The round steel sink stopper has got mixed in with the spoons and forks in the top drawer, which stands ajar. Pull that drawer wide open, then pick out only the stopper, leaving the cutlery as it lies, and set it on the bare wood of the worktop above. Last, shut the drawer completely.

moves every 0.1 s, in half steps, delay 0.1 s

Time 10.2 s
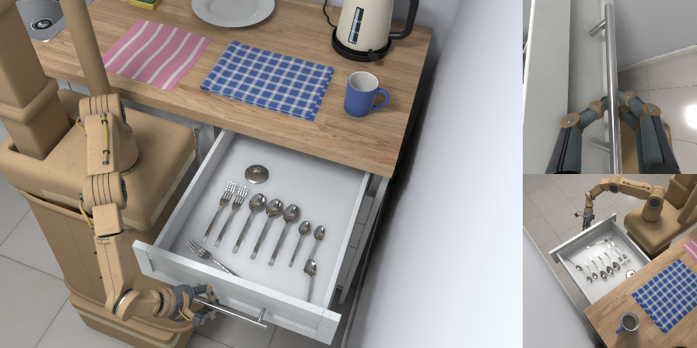C553 R480766359570566528472561426000t500495619i510512624m490503620e431693382

Rt500488503i500509499m500513503
Ri500506500m500510502
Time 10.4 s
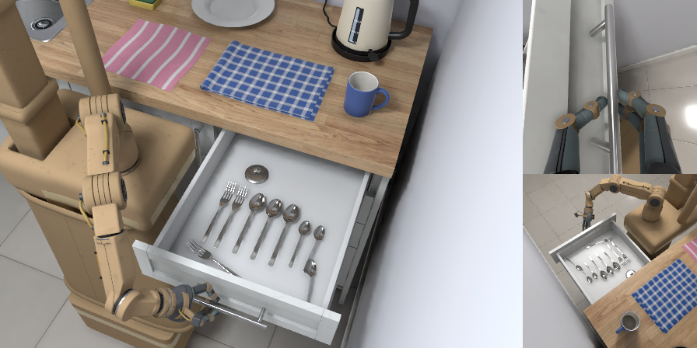C553 R480766359570566528472561426012t500488621i510516623m490511622e431693382

Rt500495501i500501500
hold
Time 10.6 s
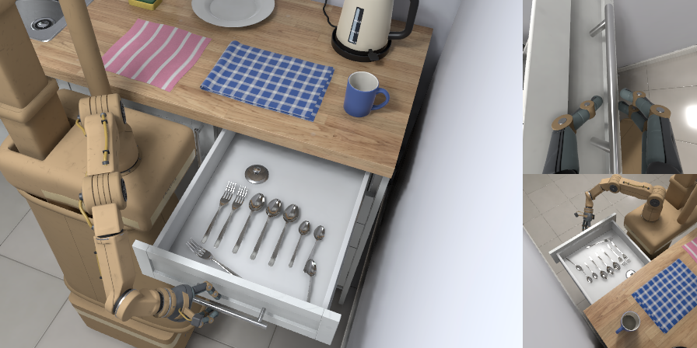C553 R480766359570566528472561426021t500483622i510520623m490516623e431693382

hold
Rm500501500
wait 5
R502500501
hold
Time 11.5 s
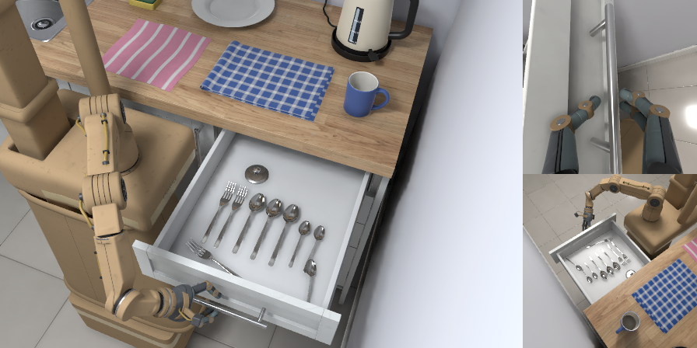C553 R480766359570566528472561426024t500481622i510519623m490519623e431693382

hold
R485486492t500498500i500501500m500501500
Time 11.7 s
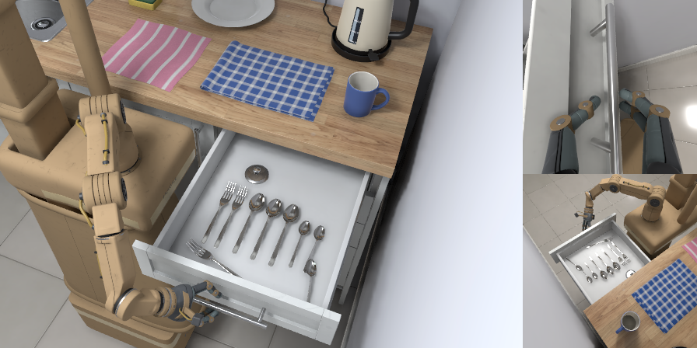C553 R480766359570566528472561426024t500481622i510519623m490519623e431693382

R469468486497498500500t500495500i500505500m500505500
R464440484488492495500t500495500
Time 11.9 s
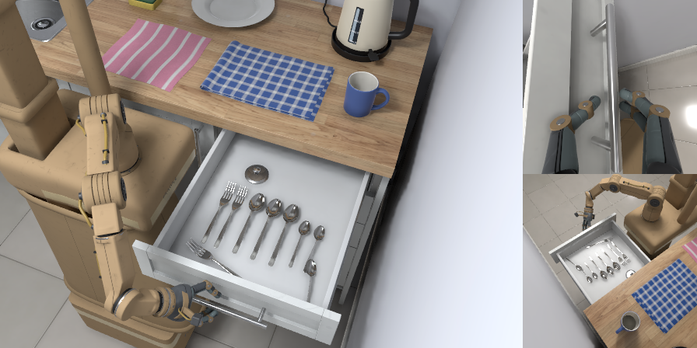C553 R479764358570566528472561426024t500480622i510519623m490519623e430692382

R471416488478484489500
R488398514468472482500
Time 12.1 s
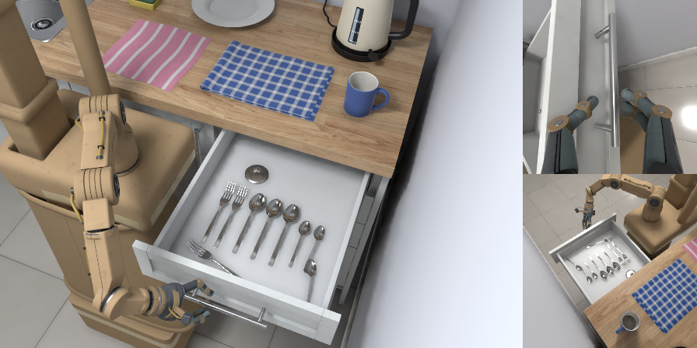C553 R475758357571566527475558423031t500477622i510522623m490522623e428687382

R506392545463460478500
R524416582466454478500
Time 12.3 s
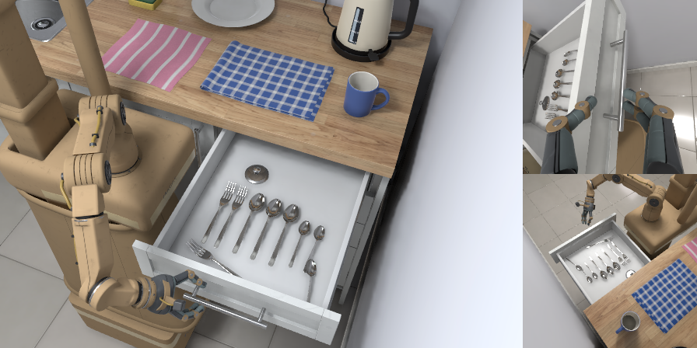C553 R473747357572564525486550414034t500476622i510524623m490523623e426678384

R537450610472450478500
R542484625476450479500
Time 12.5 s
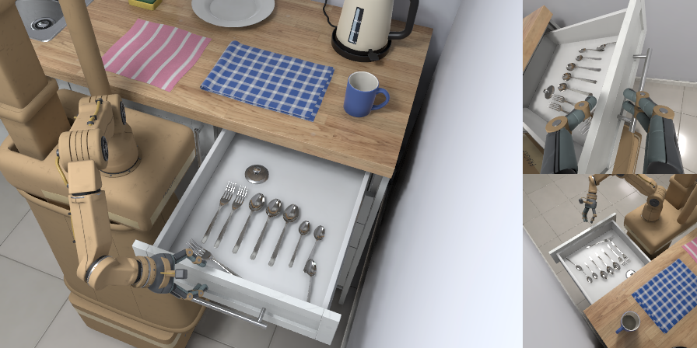C553 R475738366573563528504537407034t500475622i510524623m490523623e427668390

R540510631480452480500
R534528631483454480500
